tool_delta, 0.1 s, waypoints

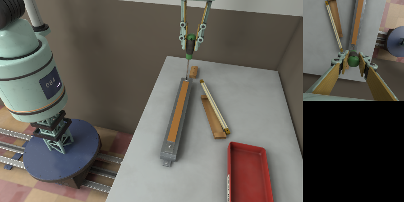R 147 379 729, 0 100 0, -97 0 24, 32. Camera 600, 0 68 73, 100 1 0

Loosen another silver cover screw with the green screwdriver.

R499499500500500543468
